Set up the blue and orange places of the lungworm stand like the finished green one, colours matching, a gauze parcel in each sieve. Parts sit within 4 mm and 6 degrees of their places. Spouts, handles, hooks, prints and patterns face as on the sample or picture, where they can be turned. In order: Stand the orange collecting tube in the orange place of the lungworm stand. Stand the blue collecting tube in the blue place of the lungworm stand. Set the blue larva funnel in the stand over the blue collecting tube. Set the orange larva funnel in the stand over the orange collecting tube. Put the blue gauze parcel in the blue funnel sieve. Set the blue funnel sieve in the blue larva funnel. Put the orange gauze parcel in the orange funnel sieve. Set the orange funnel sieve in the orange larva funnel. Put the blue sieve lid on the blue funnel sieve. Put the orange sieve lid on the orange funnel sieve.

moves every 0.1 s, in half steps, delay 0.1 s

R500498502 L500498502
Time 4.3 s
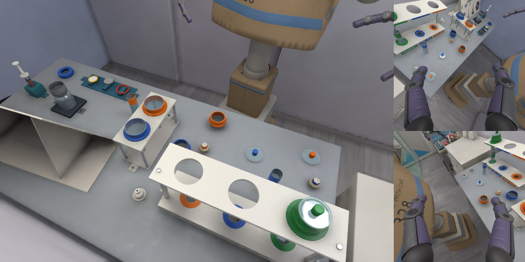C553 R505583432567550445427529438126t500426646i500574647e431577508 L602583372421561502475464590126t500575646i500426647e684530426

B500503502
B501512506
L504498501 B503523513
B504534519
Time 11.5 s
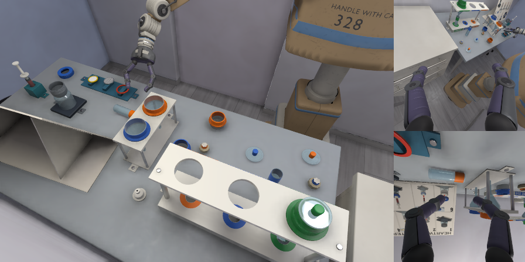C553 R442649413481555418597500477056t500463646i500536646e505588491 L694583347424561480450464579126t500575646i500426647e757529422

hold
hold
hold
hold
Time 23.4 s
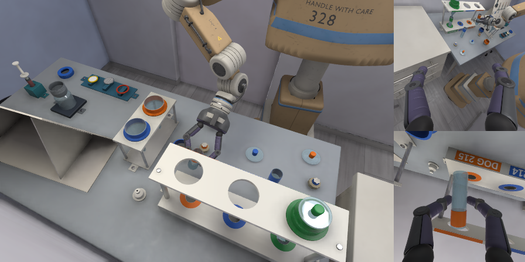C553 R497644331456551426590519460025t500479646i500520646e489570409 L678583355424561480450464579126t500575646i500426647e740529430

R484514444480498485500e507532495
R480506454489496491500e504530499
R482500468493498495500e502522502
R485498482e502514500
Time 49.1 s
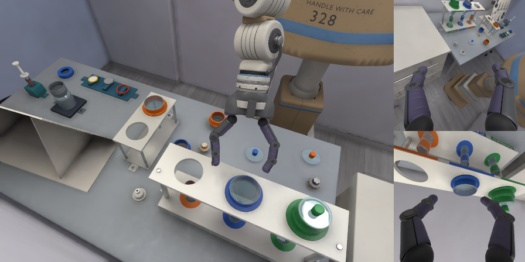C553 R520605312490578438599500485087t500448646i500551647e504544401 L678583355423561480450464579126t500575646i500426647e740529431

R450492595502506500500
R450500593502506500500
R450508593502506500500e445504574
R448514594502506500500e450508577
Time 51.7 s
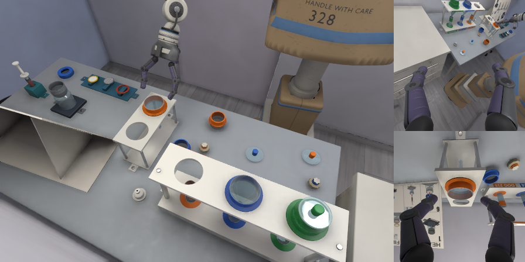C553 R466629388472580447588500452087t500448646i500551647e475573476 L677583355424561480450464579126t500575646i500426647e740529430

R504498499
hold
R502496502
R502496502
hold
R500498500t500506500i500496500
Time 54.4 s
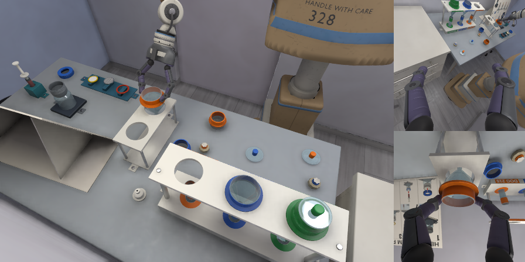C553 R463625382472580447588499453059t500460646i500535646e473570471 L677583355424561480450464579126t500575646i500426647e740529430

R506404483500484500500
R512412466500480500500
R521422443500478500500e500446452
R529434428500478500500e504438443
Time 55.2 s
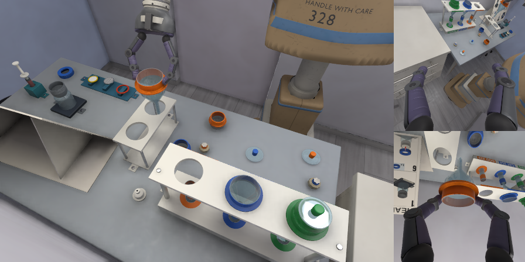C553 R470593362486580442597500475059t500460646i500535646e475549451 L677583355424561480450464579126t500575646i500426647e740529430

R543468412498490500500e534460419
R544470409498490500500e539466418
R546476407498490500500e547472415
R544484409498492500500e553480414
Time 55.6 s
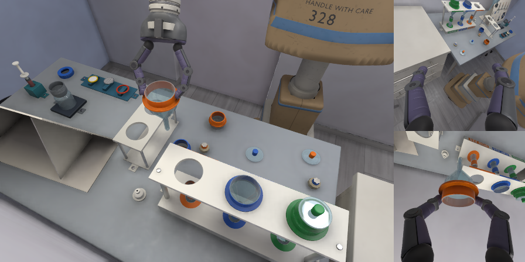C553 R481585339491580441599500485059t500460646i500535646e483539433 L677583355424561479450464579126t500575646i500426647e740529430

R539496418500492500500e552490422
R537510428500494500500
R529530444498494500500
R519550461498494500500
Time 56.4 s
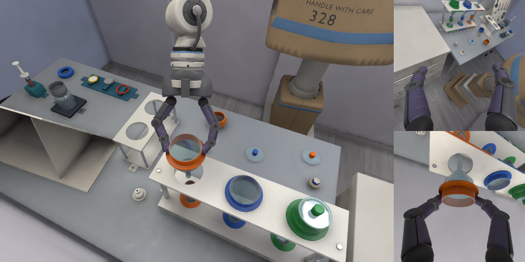C553 R493599314497580441600500495059t500460646i500535646e494544410 L677583355424561480450464579126t500575646i500426647e740529431

R499534504
R501518504
R501506504
hold
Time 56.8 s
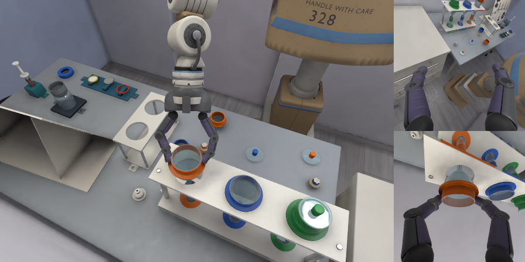C553 R493607314497580440600500495059t500460646i500535646e492548410 L677583355424561480450464579126t500575646i500426647e740529430

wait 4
R499498504
hold
R499498504
hold
hold
R503504504
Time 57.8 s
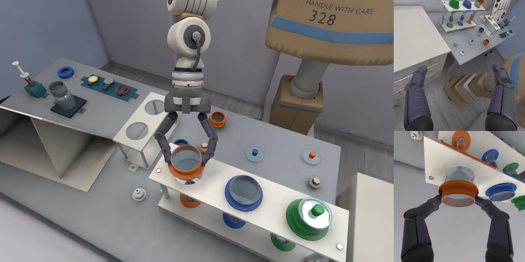C553 R493608314497580440600500495059t500460646i500535646e492548411 L677583355424561480450464579126t500575646i500426647e740529430

R505514505
R503522504
R501526504
R499526504
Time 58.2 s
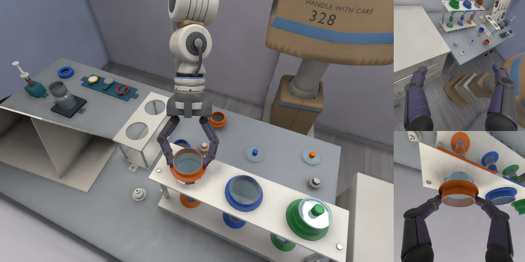C553 R494612314497580440600500495059t500460646i500535646e491550411 L677583355424561480450464579126t500575646i500426647e740529430

R499524504
R499518504
R501512504
R500506502
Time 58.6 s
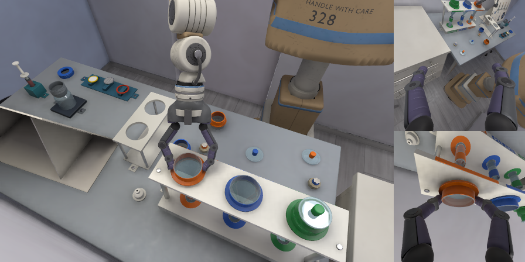C553 R493617314497580440600500495059t500460646i500535646e490553411 L677583355424561480450464579126t500575646i500426647e740529430

R500500502
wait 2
Rt500510499i500486498
Rt500504500i500495500
Rt500499500i500501500
Rt500497500i500503500
Rt500495500i500505500
Rt500490500i500512500
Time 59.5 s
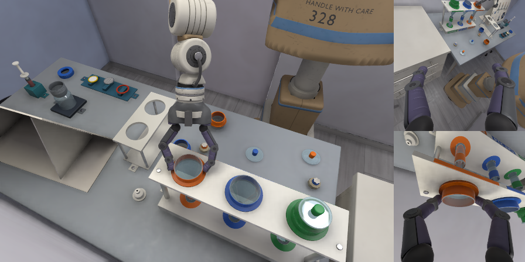C553 R494617314497580440600500495063t500458646i500538647e490554410 L677583355424561480450464579126t500575646i500426647e740529430

Rt500494500i500510500
Rt500498500i500506500
R501494504
R499480508
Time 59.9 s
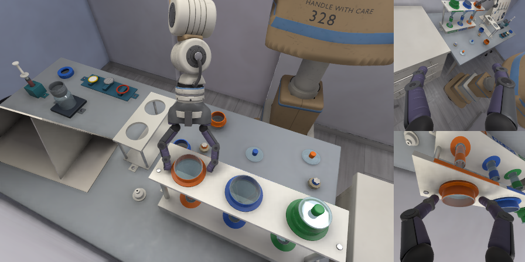C553 R494618314497580440600500495081t500450646i500547647e490554410 L677583355424561480450464579126t500575646i500426647e740529430

R502466512
R513456518502496500500e503470510
R525450523502492500500
R548462528502490500500
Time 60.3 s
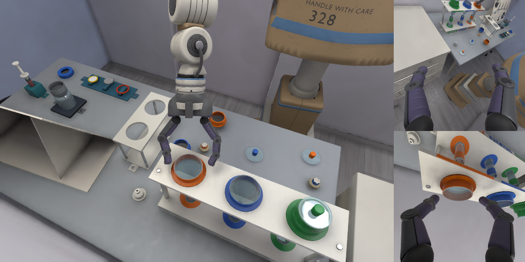C553 R494613315497580440600500496080t500451646i500548647e490550412 L677583355424561480450464579126t500575646i500426647e740529430

R571480531500490500500
R587498531500488500500
R595514528502488500500
R598528527502488500500
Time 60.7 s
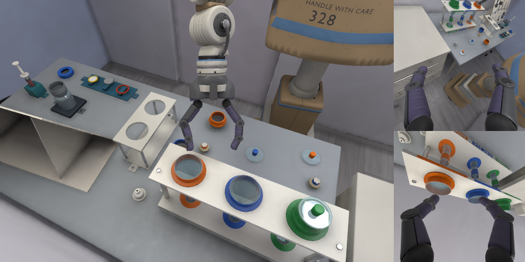C553 R507606321501580440600501503080t500451646i500548647e489546415 L677583355424561480450464579126t500575646i500426647e740529430

R596534525502488500500e517504478
R594538524502486498500e522506471
R592544522502486498500
R589546520502488500500
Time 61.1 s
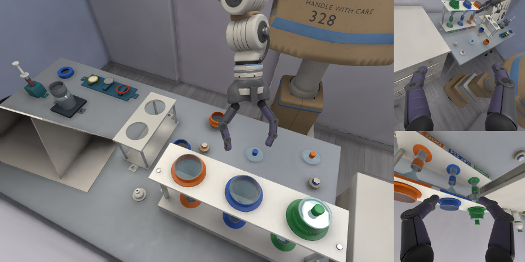C553 R531615327507581442599501514080t500451646i500548647e493547410 L678583355424561480450464579126t500575646i500426647e740529430

R589550520502488500500
R587550519502488500500
R585552517502488500500
R585554515502488500500e551528457
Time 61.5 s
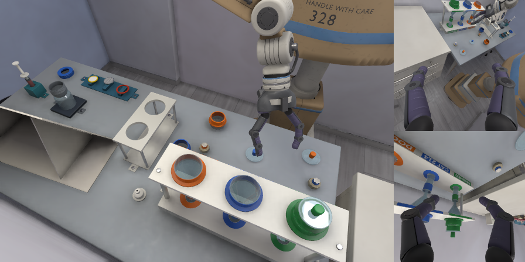C553 R551626331512582444597501522080t500451646i500548647e501552401 L678583355424561480450464579126t500575646i500426647e740529430

R583556515502490500500e553526461
R584558513500490500500
R580558508500488500500
R567554503502488500500
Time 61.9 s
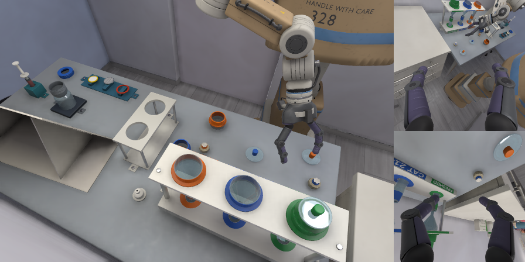C553 R568637333516583447596500529080t500451646i500548647e513559392 L678583355424561480450464579126t500575646i500426647e740529430

R557552501502490500500
R538544495500492498500
R525538491500494498500
R513526492
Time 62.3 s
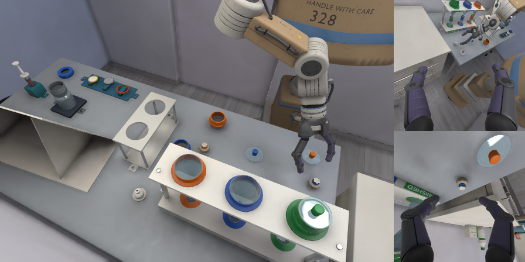C553 R583651332521584449593500537080t500451646i500548647e522568387 L678583355424561480450464579126t500575646i500426647e740529430

R505514495
R500506498
hold
hold
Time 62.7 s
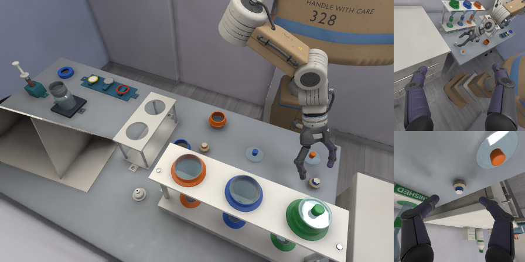C553 R585655330521584449592500539080t500451646i500548647e525572386 L678583355424561480450464579126t500575646i500426647e740529430

hold
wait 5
R501506494t500506500i500495500
R504516487
R506524487i500495500
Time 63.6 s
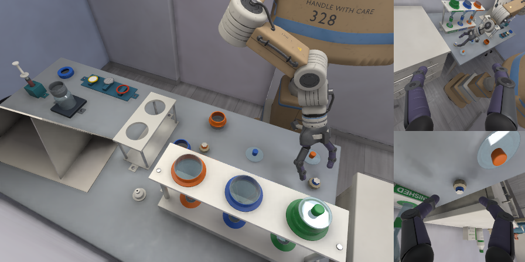C553 R585656330521583449592500539080t500451646i500548647e525572386 L678583355424561480450464579126t500575646i500426647e740529430

R504524487t500502500i500495500
R503520492t500504500i500495500e514512498
R502512498t500504500i500495500e510508499
R498506502t500505500i500495500e504506499
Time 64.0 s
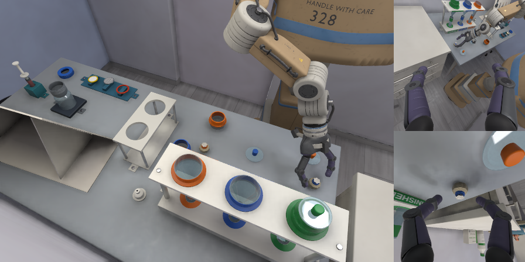C553 R587662326521584449592500539066t500458646i500541647e529576385 L678583355424561480450464579126t500575646i500426647e740529430

Rt500505500i500495500e502502500
Rt500505500i500495500
Rt500505500i500495500
Rt500505500i500495500
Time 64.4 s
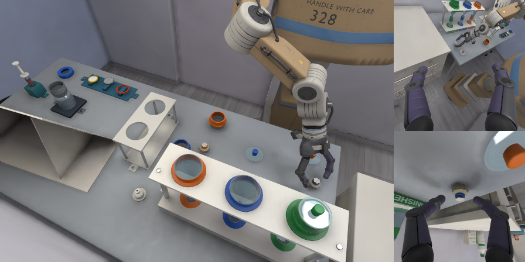C553 R587663326522583449592500539054t500464646i500535647e529577385 L678583355424561480450464579126t500575646i500426647e740529430

Rt500505500i500495500
Rt500505500i500495500
Rt500505500i500495500
Rt500505500i500495500
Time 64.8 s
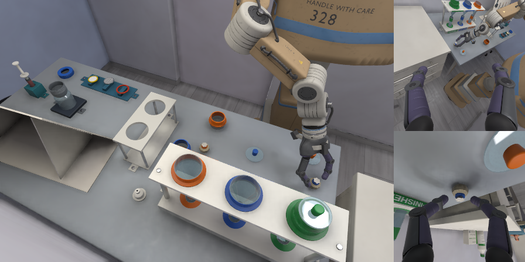C553 R587663326522583449592500539043t500471646i500529647e529577385 L678583355424561480450464579126t500575646i500426647e740529430

Rt500505500i500495500
Rt500505500i500495500
Rt500505500i500495500
Rt500505500i500495500
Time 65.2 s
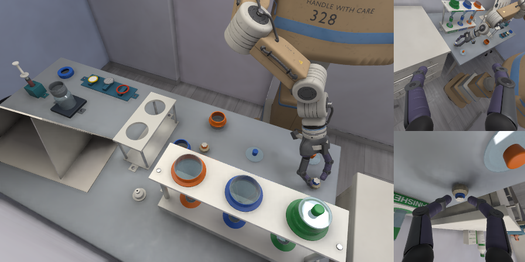C553 R587663326522583449592500539032t500476646i500524647e529577385 L678583355424561480450464579126t500575646i500426647e740529430

Rt500505500i500495500
Rt500505500i500495500
Rt500505500i500495500
Rt500505500i500495500
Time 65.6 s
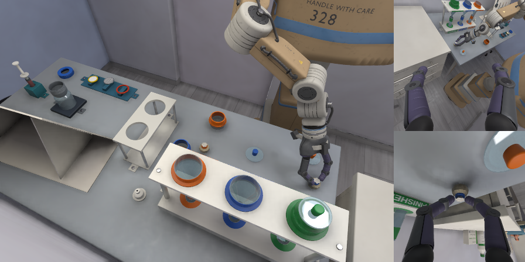C553 R587663326522583449592500539018t500483646i500518647e529577385 L678583355424561480450464579126t500575646i500426647e740529430

Rt500501499i500498499
Rt500504498i500493497
hold
Rt500505498
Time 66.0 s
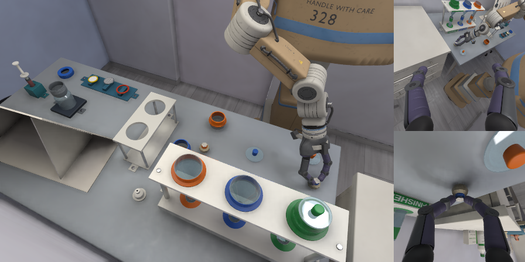C553 R587663326522583449592500539014t500485646i500516647e529577385 L678583355424561480450464579126t500575646i500426647e740529430

hold
Ri500494498
hold
R498494502
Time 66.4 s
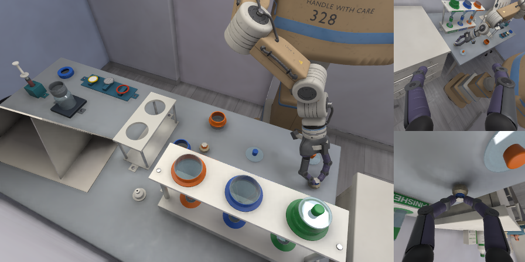C553 R587663326522583449592500539013t500486646i500515646e529577385 L678583355424561480450464579126t500575646i500426647e740529430

R499482504500502500500
R495468505500506500500
R481454509500514500500
R462448515500522500500
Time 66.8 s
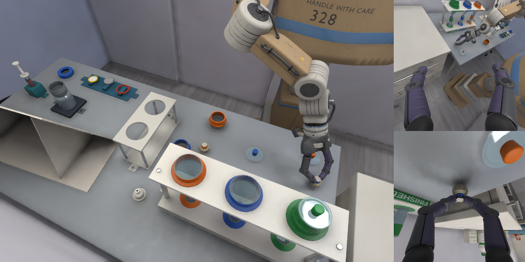C553 R586660327520584449593500537013t500486646i500515646e528575385 L678583355424561480450464579126t500575646i500426647e740529430

R439452524500528500500
R421458531500532500500e459466513
R410464534500532502500e458466516
R404470537500532502500e454474518
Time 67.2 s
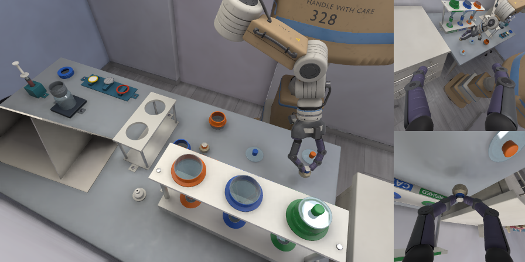C553 R574650331510583446598499517013t500486646i500515646e521567387 L678583355423561480450464579126t500575646i500426647e740529430

R404476535500532500500e449482525
R402480535500530500500e449482527
R402484537500530500500e450484531
R402484537500530502500e450486535
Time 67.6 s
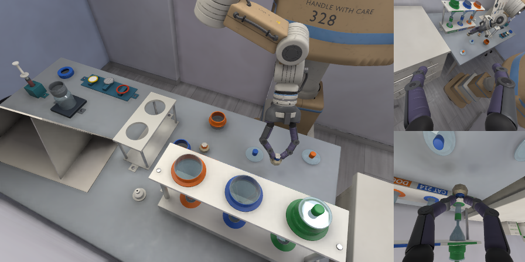C553 R553644338497583445600500494013t500486646i500515646e509563393 L678583355423561480450464579126t500575646i500426647e740529430

R404486535502528502500e454490534
R402488535502530500500e455488538
R400490536500530500500e453492543
R400492536500530502500e454494547
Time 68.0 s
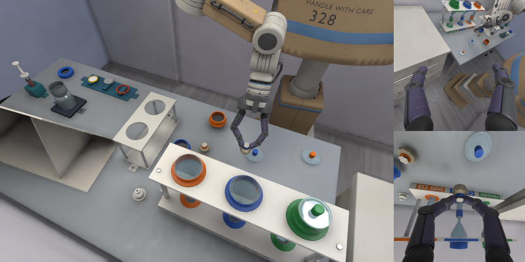C553 R531642346485584447596499472013t500486646i500515646e497560402 L678583355423561480450464579126t500575646i500426647e740529430

R400494534500530502500e458498546
R400496534500530500500e460500548
R401500529500530500500
R404506525500530500500
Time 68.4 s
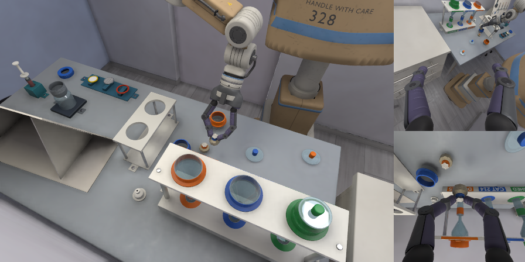C553 R508641353473583452587500451013t500486646i500515646e487559413 L678583355424561480450464579126t500575646i500426647e740529430

R412514520500530502500
R429520512500526502500
R448526503500522500500
R467528498500518500500
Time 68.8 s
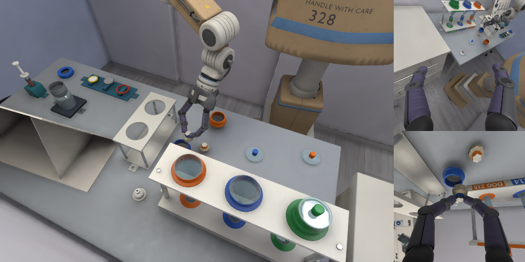C553 R489644357463583459575500433013t500486646i500515646e482562420 L677583355424561480450464579126t500575646i500426647e740529430

R483522496500510502500
R492514497
R496504501498502500500
R500500502
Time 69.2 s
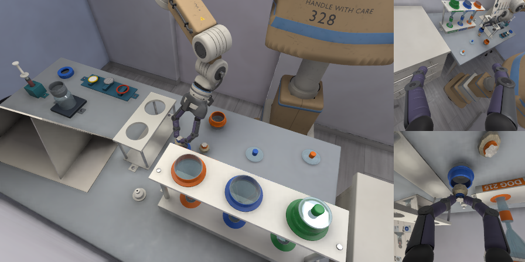C553 R484649356460584463568501427013t500486646i500515646e482565419 L677583355424561480450464579126t500575646i500426647e740529430

hold
hold
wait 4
R502498502
hold
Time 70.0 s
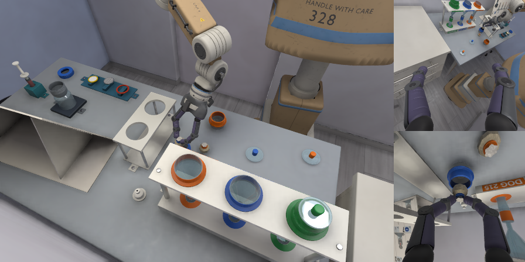C553 R484650356459583462568500427013t500486646i500515646e482566419 L677583355424561480450464579126t500575646i500426647e740529430

hold
hold
R498504502
R496514503
R496522503
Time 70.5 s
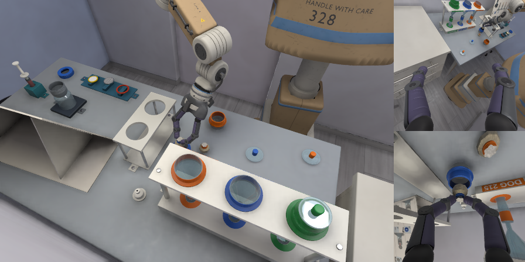C553 R484650356459583462568500427013t500486646i500515646e483566418 L677583355424561480450464579126t500575646i500426647e740529430

R499524504
R501520504e503506494
R500514502
hold
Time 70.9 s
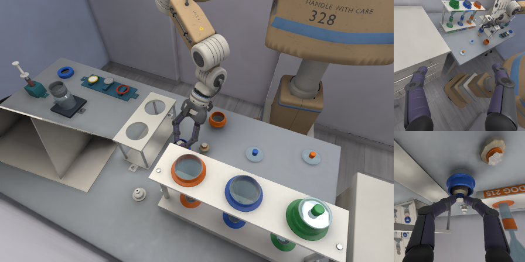C553 R484656356459583462568500427013t500486646i500515646e483568418 L677583355424561480450464579126t500575646i500426647e740529430

hold
hold
Rt500502499i500497499
Rt500501500i500499500
Rt500498500i500502500
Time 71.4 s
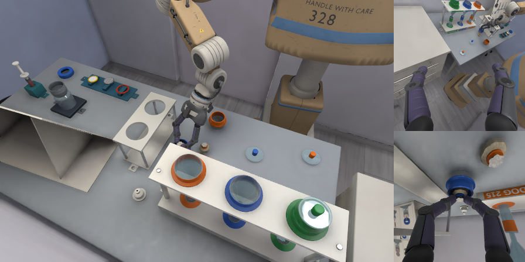C553 R484657356459583462568500427013t500486646i500515646e483569418 L677583355424561480450464579126t500575646i500426647e740529430

Rt500496500i500504500
Rt500488500i500511500
Rt500477500i500522500
Rt500475500i500524500
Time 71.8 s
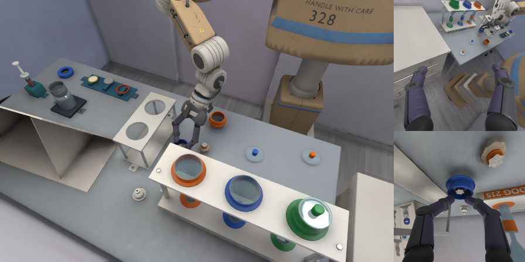C553 R484657356459583462568500427023t500480646i500520647e483569418 L677583355424561480450464579126t500575646i500426647e740529430

hold
hold
Ri500504500
Rt500499500
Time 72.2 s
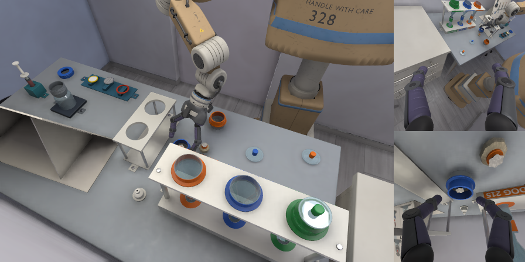C553 R484657356459583462568500427070t500456646i500543647e483569418 L677583355424561480450464579126t500575646i500426647e740529430

hold
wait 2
R502504502t500505500i500495500
R503512504
R503516504t500505500i500495500
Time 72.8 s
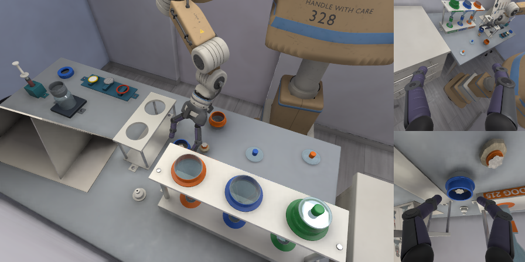C553 R484658356459583462568500427068t500458646i500542647e483569417 L677583355424561480450464579126t500575646i500426647e740529430

R500516502t500505500i500495500
R500510502t500505500i500495500
R500504502t500505500i500495500
Rt500505500i500495500
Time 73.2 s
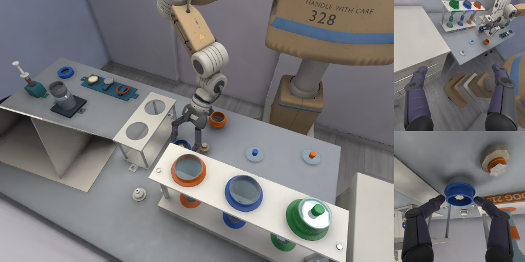C553 R484661356459583462568500427056t500464646i500536647e483571417 L677583355424561480450464579126t500575646i500426647e740529430

Rt500505500i500495500
Rt500505500i500495500
Rt500503500i500494499
Rt500507498i500487497
Rt500511497i500482495
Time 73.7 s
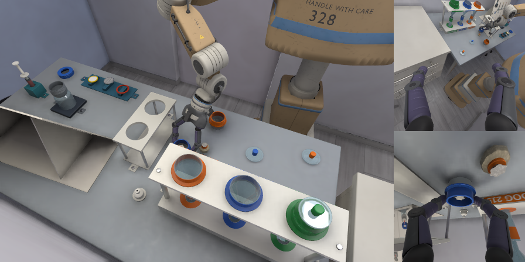C553 R484661356459583462568500427050t500468646i500534647e484571417 L677583355424561480450464579126t500575646i500426647e740529430

R500496502i500483496
R500484502500498500500t500512497i500483496
R502468502500496500500
R508448499500494500500
